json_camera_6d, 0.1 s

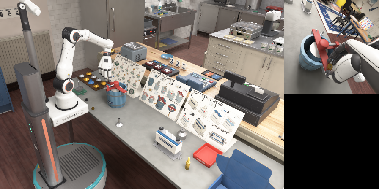R -288 -134 1966, -4 84 53, -3 53 -85, 30, tips 21 41 177, 34 92 178, 9 92 178, -14 58 87, -31 57 78. Base. Camera 1133, 4 -85 -53
{"arm": {"position": [-0.288, -0.134, 1.966], "rotation": [0.999, 0.054, -0.003, -0.031, 0.534, -0.845], "gripper": 0.030, "thumb": [0.021, 0.041, 0.177], "index": [0.034, 0.092, 0.178], "middle": [0.009, 0.092, 0.178], "ring": [-0.014, 0.058, 0.087], "little": [-0.031, 0.057, 0.078]}, "base": [0.000, 0.000, 0.000]}

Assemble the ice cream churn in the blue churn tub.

{"arm": {"position": [-0.288, -0.134, 1.966], "rotation": [0.891, -0.210, 0.402, 0.452, 0.482, -0.750], "gripper": 0.029, "thumb": [0.021, 0.040, 0.177], "index": [0.034, 0.091, 0.178], "middle": [0.009, 0.092, 0.178], "ring": [-0.014, 0.058, 0.090], "little": [-0.030, 0.056, 0.083]}, "base": [0.000, 0.000, 0.000]}
